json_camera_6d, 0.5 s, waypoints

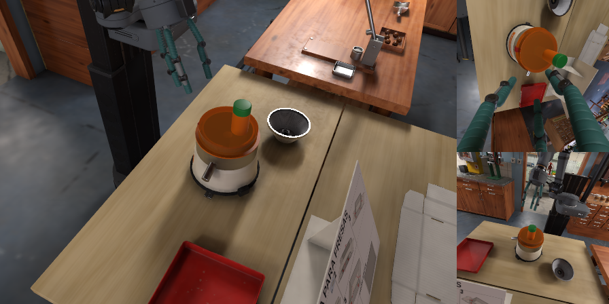R -88 -169 820, 28 83 49, 87 -44 24, 76. Camera 835, 7 -67 -74
{"arm": {"position": [-0.088, -0.169, 0.820], "rotation": [-0.414, -0.353, 0.839, 0.865, -0.439, 0.242], "gripper": 0.076}}

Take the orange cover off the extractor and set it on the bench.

{"arm": {"position": [-0.054, -0.150, 0.840], "rotation": [0.321, -0.674, 0.666, 0.805, -0.176, -0.566], "gripper": 0.076}}
